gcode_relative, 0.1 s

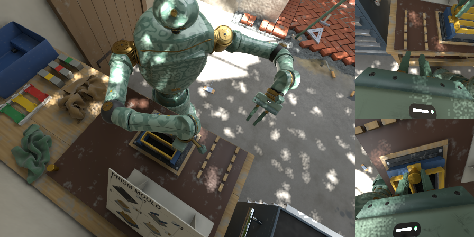R 560 -74 118, 0 -1 -100, 71 -71 0, 31. L 543 250 161, 42 -60 -68, -82 -57 -1, 24. Base. Camera 743 -165 815, -40 13 -91, 25 97 3

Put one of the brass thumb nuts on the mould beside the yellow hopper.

T1 G91 G1 X0.0 Y0.0 Z0.0 A0.0 B0.0 C-7.0 S0.2
